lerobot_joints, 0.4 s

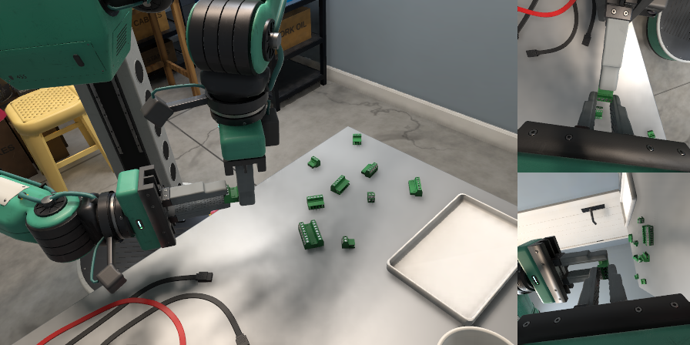R joints 63 -16 -74 52 -36 37 2, 553 412 111, -19 98 0, -1 -1 -100, 14. L joints -32 131 12 102 126 -59 115, 547 448 114, 0 -7 -100, -99 -14 1, 20. Torso joints 575. Camera 939 515 473, -76 -9 -64, -2 99 -12
{"right_j1.pos": 63.2, "right_j2.pos": -16.2, "right_j3.pos": -74.1, "right_j4.pos": 51.7, "right_j5.pos": -36.1, "right_j6.pos": 37.1, "right_j7.pos": 2.5, "right_grip.pos": 13, "left_j1.pos": -32.2, "left_j2.pos": 130.5, "left_j3.pos": 12.1, "left_j4.pos": 101.6, "left_j5.pos": 126.1, "left_j6.pos": -59.0, "left_j7.pos": 115.1, "left_grip.pos": 18, "t1.pos": 575.3}

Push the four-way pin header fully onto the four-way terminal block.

{"right_j1.pos": 63.0, "right_j2.pos": -17.3, "right_j3.pos": -73.6, "right_j4.pos": 50.7, "right_j5.pos": -36.1, "right_j6.pos": 37.1, "right_j7.pos": 1.5, "right_grip.pos": 0, "left_j1.pos": -31.1, "left_j2.pos": 131.1, "left_j3.pos": 10.8, "left_j4.pos": 102.1, "left_j5.pos": 124.9, "left_j6.pos": -59.7, "left_j7.pos": 115.6, "left_grip.pos": 0, "t1.pos": 575.3}
